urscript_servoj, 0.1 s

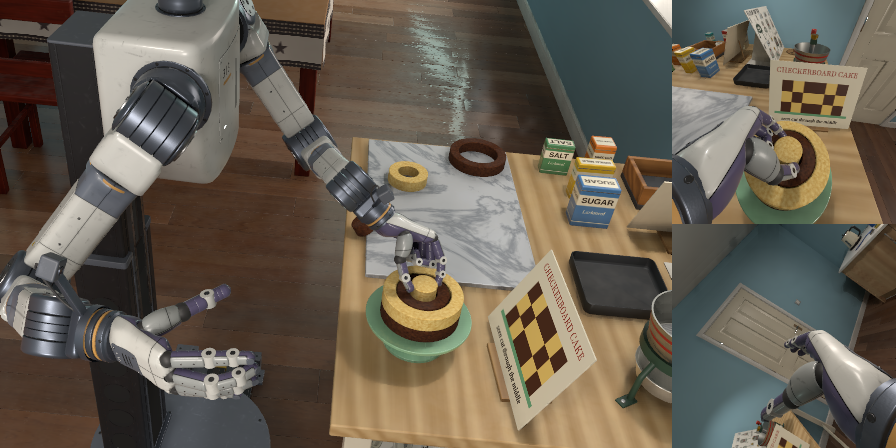R joints -36 14 83 125 -69 44 -134, 255 -560 1276, 89 42 17, 43 -90 2, 96, tips 15 -12 123, 21 106 124, 4 106 125, -13 107 122, -28 104 102. L joints 31 8 -64 105 -10 -80 109, 514 -102 988, 29 -56 -78, -89 -46 0, 28, tips 15 -17 124, 15 -74 125, 6 -45 64, -10 -42 56, -22 -42 51. Torso joints 825. Base. Camera 383 -1148 1874, -3 80 -60, 99 10 8
servoj([-0.6230, 0.2358, 1.4561, 2.1896, -1.2034, 0.7741, -2.3415]) # right
rq_move(0) # right
set_thumb([0.015, -0.012, 0.123]) # right
set_index([0.021, 0.106, 0.124]) # right
set_middle([0.004, 0.106, 0.125]) # right
set_ring([-0.013, 0.107, 0.122]) # right
set_little([-0.028, 0.104, 0.102]) # right
servoj([0.5393, 0.1483, -1.1122, 1.8386, -0.1728, -1.3978, 1.9001]) # left
rq_move(182) # left
set_thumb([0.015, -0.017, 0.124]) # left
set_index([0.015, -0.074, 0.125]) # left
set_middle([0.006, -0.045, 0.064]) # left
set_ring([-0.010, -0.042, 0.056]) # left
set_little([-0.022, -0.042, 0.051]) # left
set_torso([0.825])
set_base([0.000, 0.000, 0.0000])

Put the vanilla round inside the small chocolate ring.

servoj([-0.6221, 0.2349, 1.4552, 2.1890, -1.2033, 0.7747, -2.3431]) # right
servoj([0.5430, 0.1517, -1.1200, 1.8331, -0.1724, -1.3927, 1.9095]) # left
rq_move(223) # left
set_thumb([0.015, -0.029, 0.122]) # left
set_index([0.016, -0.064, 0.123]) # left
set_ring([-0.011, -0.042, 0.056]) # left
set_little([-0.021, -0.041, 0.051]) # left
set_base([0.000, 0.000, 0.0002])
